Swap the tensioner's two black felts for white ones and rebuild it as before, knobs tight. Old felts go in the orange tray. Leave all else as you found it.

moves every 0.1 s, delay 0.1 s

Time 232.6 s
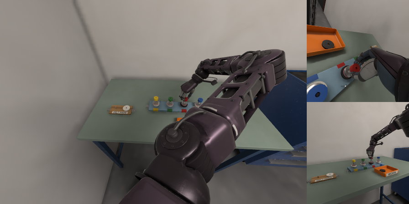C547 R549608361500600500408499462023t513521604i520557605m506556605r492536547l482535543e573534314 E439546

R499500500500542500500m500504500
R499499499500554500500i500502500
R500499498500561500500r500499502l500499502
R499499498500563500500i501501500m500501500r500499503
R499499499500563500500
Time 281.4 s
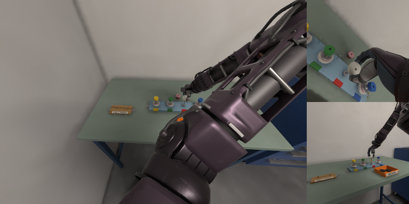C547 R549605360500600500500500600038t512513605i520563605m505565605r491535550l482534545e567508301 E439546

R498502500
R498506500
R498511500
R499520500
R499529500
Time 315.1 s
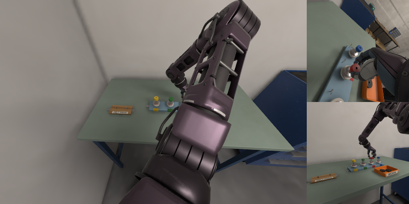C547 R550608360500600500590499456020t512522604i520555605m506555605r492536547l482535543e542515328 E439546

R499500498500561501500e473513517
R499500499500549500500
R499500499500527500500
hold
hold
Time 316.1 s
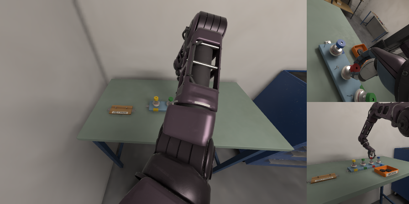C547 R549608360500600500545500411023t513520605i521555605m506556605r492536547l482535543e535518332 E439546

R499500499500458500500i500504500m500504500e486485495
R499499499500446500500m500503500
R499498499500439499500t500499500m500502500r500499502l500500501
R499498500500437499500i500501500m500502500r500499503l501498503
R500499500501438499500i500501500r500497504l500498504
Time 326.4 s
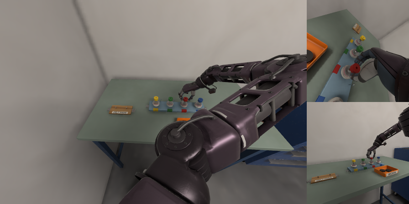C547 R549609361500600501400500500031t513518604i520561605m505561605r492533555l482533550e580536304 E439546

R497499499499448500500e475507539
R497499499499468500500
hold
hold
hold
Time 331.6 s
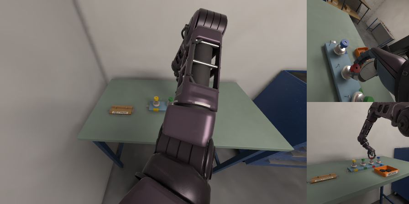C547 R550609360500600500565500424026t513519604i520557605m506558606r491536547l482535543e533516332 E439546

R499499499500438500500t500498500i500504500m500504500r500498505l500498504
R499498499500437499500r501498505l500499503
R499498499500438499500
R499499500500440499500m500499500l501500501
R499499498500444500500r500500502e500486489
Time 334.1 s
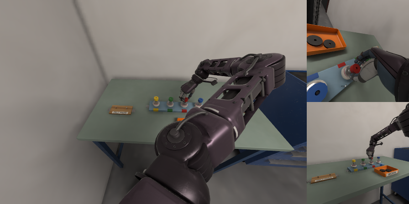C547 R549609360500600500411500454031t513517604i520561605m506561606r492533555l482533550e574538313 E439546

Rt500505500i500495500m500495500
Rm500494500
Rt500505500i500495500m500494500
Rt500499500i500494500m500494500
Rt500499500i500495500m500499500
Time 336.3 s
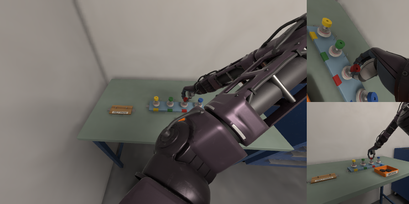C547 R549609360499600500482500598019t513522604i520553605m505554606r492534548l482534544e569510302 E439546

R500500499500559499500e464489532
R500500499500559500500
R500500498500558500500t501517495r500501499l500501499
R500500498499558500500
R500500498499558500500
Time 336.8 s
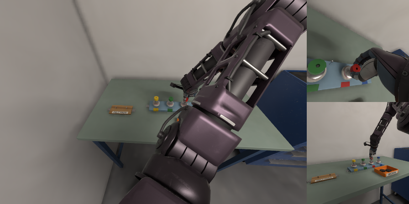C547 R549609360500600501570500571019t513522604i520553605m505554606r491535547l482535543e555508315 E439546

R499500498499559500500e484515525
R499500498500558500500e485515523
R499500497500558500500e477511522
R499500497500558501500e468506521
R498500498499558501500t500518495r500501500e462505521
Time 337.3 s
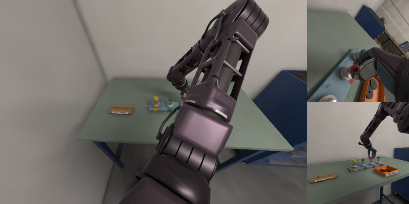C547 R549609360500600500599500483019t513521604i520553605m505554606r492535547l482535543e544514326 E439546

R498500498500558501500e463508520
R498500499500558501500e477515517
R498500499501555501500
R497500500500539501500
R497500500500518501500
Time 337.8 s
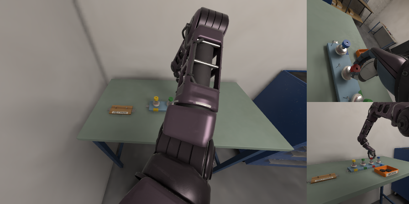C547 R550609360500600500544500410019t512522604i520553605m505554606r492536547l482535542e536519333 E439546

hold
hold
R497500499500497500500t500514496i499492497m500491496
R497500499500492500500t500505499i500497499m500496499
R497500499500483500500t500499500i500501500m500501500
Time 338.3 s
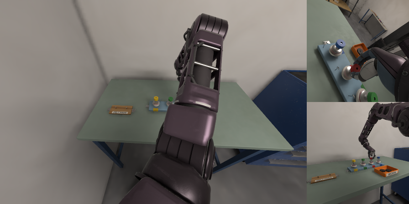C547 R549609360500600500538500408019t512522604i520553605m505554606r492536547l482535542e536520333 E439546

R498500500501472500500t499497500i500503500m500503500
R498500499501457500500t499495500i499504500m500505500
R498500499500445500500t499494500i499507500m500507500r500500502l500499501e484478491
R499499499500439500500t500498500i499507500m500505499r500500503l500498504
R499499499500437499500i500504500r500497504l500499503
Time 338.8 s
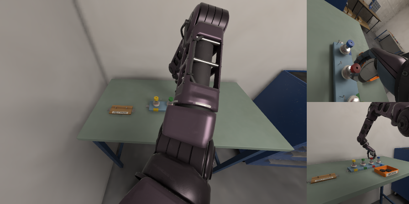C547 R549609360500600500584500446031t512516605i520560606m505561606r492536548l482535543e530511330 E439546

R499498500500437499500t500502500i501500500m501500500r500498505l501499505
R499499499500439499500m501499500r500499503
R499499498500443500500i500499500r500500502l501499503e503485488
R499500497499447501500r500500502e540491483
R499499499500445501500l500500502e574499473
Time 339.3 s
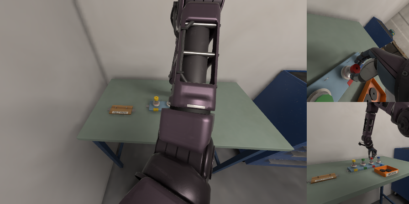C547 R550609360500600500591500541031t512517605i520561606m506561605r492534553l482533549e531503323 E439546

R500500500501442500500r500500502e580506467
R499500500501439500500l500500501
R498499501501437500500
R498499500501437500500
R499499500501437499500
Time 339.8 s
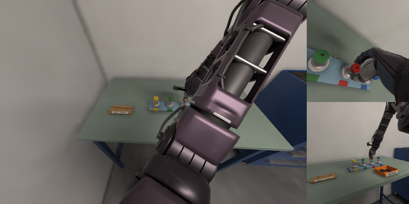C547 R549609360499600499517501599031t512518605i520561606m506561605r492534555l482533550e562507307 E439546

R499500499501436499500
R500499499501437499500
R499500499500437500500
R499500499500438500500
R498500499500437500500e512548515
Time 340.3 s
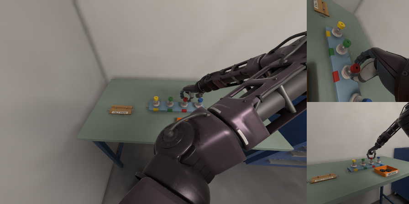C547 R549609360500600500424500565031t512518605i520561606m506561605r492534555l482533550e581526297 E439546

R497499499500437500500
R497499499500436499500
R497499499499436499500e477517544
R497499499499449499500e475506539
R497499499499471500500
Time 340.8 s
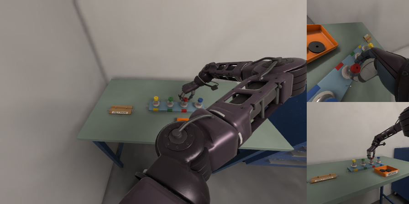C547 R549609360500600501405500468031t512518605i520561606m506561605r492534555l482533550e576538312 E439546

hold
hold
hold
R498500499t500505500i500494500m500495500
hold
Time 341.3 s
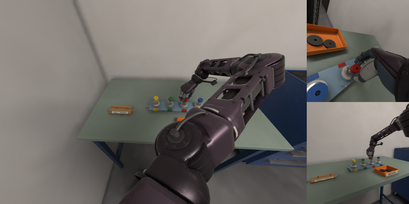C547 R549609360500600500412500453031t512518605i520561606m506561605r492534555l482533550e574538314 E439546

Rt500505500i500494500m500495500
Rt500500499i500494500m500494500
Rt500499500i500494500
Rt500502500i500497500m500499500
Rt501510498i500497498m499498498l500500499
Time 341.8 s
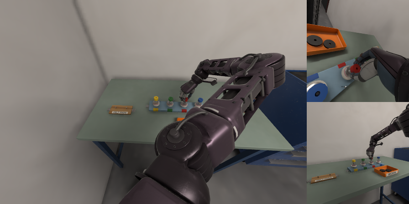C547 R549609360500600500411500454023t512518605i520553606m506554606r492534555l482533550e574538314 E439546

Rt502518495i499495497m499495497r500500497l500500498
R499500500500502500500t502521494i499492497m499492497l501500498
R498499499500512500500m500492497l501500498e500491497
R498499499500524500500t501518495i498491498m500491497r500500498l501500498
R499499499500540500500r500500498
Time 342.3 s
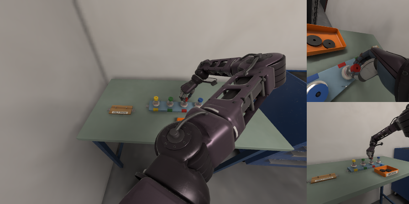C547 R549609360500600500408500462019t512522604i520553605m505555605r492534553l483533548e575535312 E439546

R499499500500550500500r500500498l500500498
R499499500500556500500
R499500500500558500500i499491497r500500498l500500498
R499499500500559500500
R500499500500558500500
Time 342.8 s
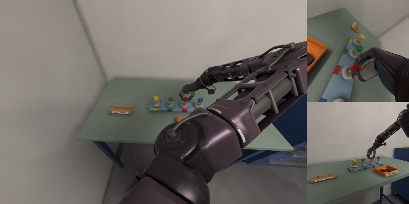C547 R549609360500600500410500544019t511522604i520553606m505555605r492534550l482533545e578523300 E439546

R500499500500559500500t503518495m500491496r500501498l500501499
R500499500500559500500
R500499500500559500500
R499499500500558499500e470479523
R499500499500557499500t503517495r499501499l500501499e467484529
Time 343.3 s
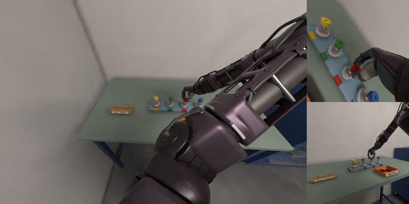C547 R549609360499600500485500599019t512522604i520553606m506555605r492535548l482534544e568510302 E439546

R500500499500558499500
R500500499500559500500
R500499499500559500500
R500500498500559500500
R499500498499557500500
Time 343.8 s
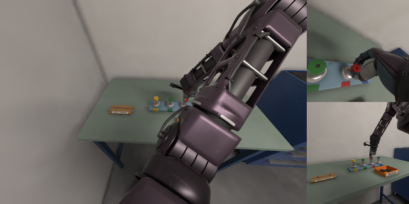C547 R549609360499600500572500569019t512522604i520553606m506555605r491536547l482535543e555509316 E439546

R499500498499558500500e484515524
R499500498499558500500e479513524
R499500497499558500500e470507523
R499500497499558500500e463504522
R498500498500558500500e460505521
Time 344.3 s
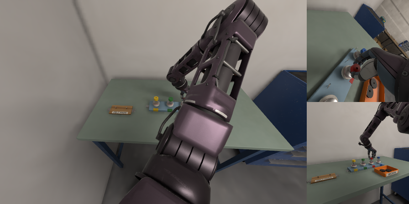C547 R549609360500600500598500481019t513522604i521553606m506555605r491536547l482535543e543514326 E439546

R498500498500558500500e465510519
R498500499501558501500e476515517
R498500499501555501500
R498500499501537501500
R498500499
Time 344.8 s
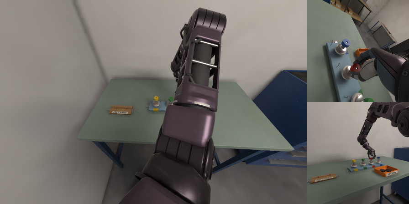C547 R549609360501600500543500410019t513522604i521553606m506555605r491536547l482535543e535519333 E439546

hold
hold
R498500500500497500500t500509498i499495499m499496499
R498500500500492501500t499500500i500499500m500499500e495499501
R498500499500483501500t500498500i500502500m500502500
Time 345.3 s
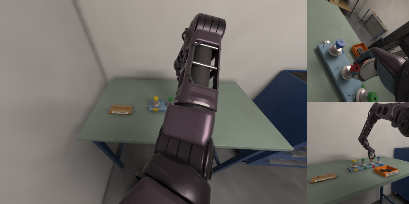C547 R549609360500600500538500408020t514522604i521554606m506555605r491536547l482535543e534519333 E439546

R498500499500472500500t500496500i500504500m501504500
R498500499501458500500t499495500i499507500m500506500r500500501l500500501
R499499500501447500500t499496500i499507499r500498503l500499503
R500498499500440500500t499499500i499504499r500499505
R500498499500439499500i500501500r500499503l501499504
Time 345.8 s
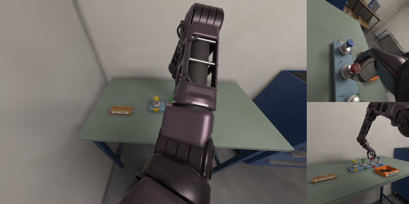C547 R549610360500600500584500446032t513516605i520562605m506561605r491534549l482534545e528511330 E439546

R500499499500440499500i500499500l500500503
R499499500501442499500r500501503
R499499499500446500500e490487491
R499499497499450500500l500500501e527490487
R499499498499452501500r500500501e565495479
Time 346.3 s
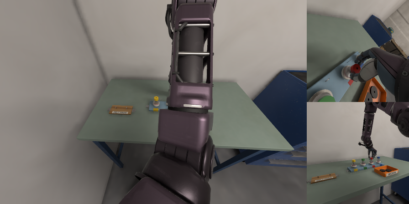C547 R550609360500600500593500537032t513517605i520561605m506562605r491535554l481534548e525503325 E439546

R501500500500448501500l501500501e587503470
R500500501501442500500r500499501e584509464
R499500500502439500500
R497499500502439500500l500499501
R498499500501439500500
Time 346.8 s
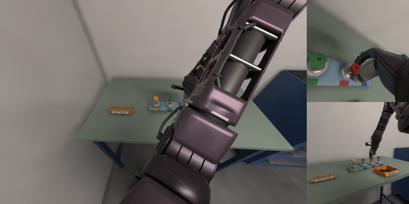C547 R549609360499600500528501596032t513517605i520561605m506562605r491534555l482534549e559506309 E439546

R499499500501439499500
R500499499501438499500
R500499499500438499500
R499500498500439499500
R498500499500439500500
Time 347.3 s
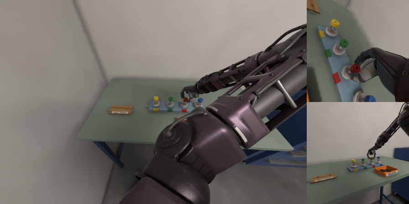C547 R549609360500600500433500575032t513517605i520561605m506562605r491534555l482533550e579523296 E439546

R498500499500439500500e509545517
R498499499499439500500
R498499499499439499500
R497498499499446500500
R497499499500465500500
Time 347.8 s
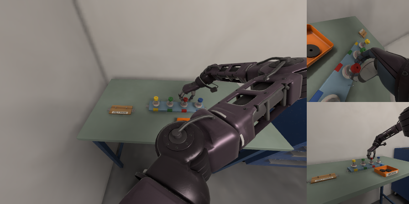C547 R549609360500600500401500485032t513517605i520561605m506562605r491534555l482533550e578538308 E439546

R497499498500485500500
hold
hold
Rt500503500i500498500m500497500
Rt500505500i500495500m500494500
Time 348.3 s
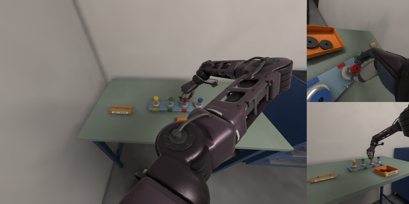C547 R549609360500600500407500464032t513517605i520561605m506562605r491534555l482533550e577539311 E439546

Rt500505500
Rt500505500i500495500m500494500
Rt499500500i500495500m500494500
Ri500495500m500499500
Ri500495500
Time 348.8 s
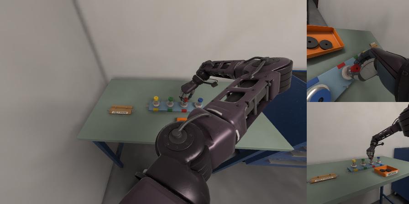C547 R549609360500600500407500464022t513520605i520554605m506555606r491534555l482533550e577539311 E439546

Rt500503499i500498500m499498499
Rt501510498i499497499m499493498l501500499
Rt501515496i499495498m499491497r500500497l501500498
Ri499494498
R499500500500508500500l501500498
R499500500500520500500i499494498m500491497r500500498l501500498
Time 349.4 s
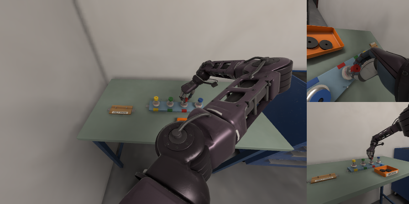C547 R549609360500600500406500466019t513522604i520553605m505554606r491534553l482533548e577539310 E439546

R499499500500537500500r500500498
R499499500500550500500t500514497i499493498r500500498l500500498
R500500500500560500500t501516496i498492498m500490496r500500498l500500498
R500500500500563500500t501518495i498491497m500489495r500500498
R500500500500563500500r500501498l500500498
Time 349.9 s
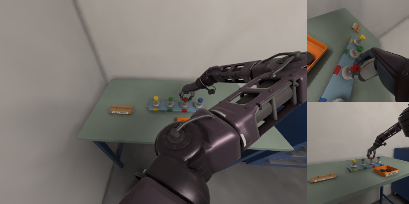C547 R549609360500600500410500544019t513522604i520553606m506555606r492534550l482533545e581528298 E439546

R500499500500562500500m499488495r500501498l500501498
R500499500500562500500
R500499500500563500500
R500499500500564500500e452466533
R500499499500563500500r500501499l500501499
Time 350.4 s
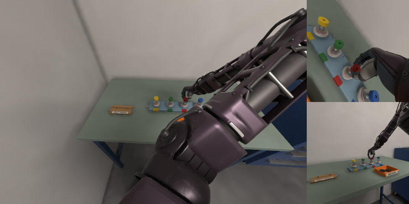C547 R549609360499600500491500600019t513522605i520553605m505555606r492535548l482534543e566509304 E439546

R501500499500563499500e446483539
R501500499500562499500e455493534
R501500498500562499500
R501500498500562500500e475508524
R500500497500562500500
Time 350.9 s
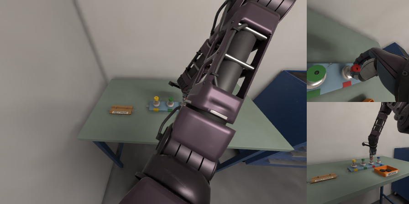C547 R549609361500600500581500559019t513522605i520552605m505554606r492535547l482535543e546506319 E439546

R499500497500562501500
R499500497500563501500e491519519
R499500497499563501500e492520518
R498500496499562501500e483517519
R498500496499562501500e475514519
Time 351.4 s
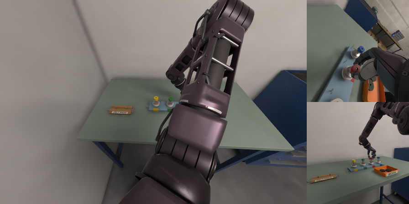C547 R550609360500600500592500462019t511522604i520552605m505555606r492535547l482535543e540513327 E439546

R497500497500546501500e477510515
R496500498500524501500
hold
Rt506518495r500501500
R496500497500500500500
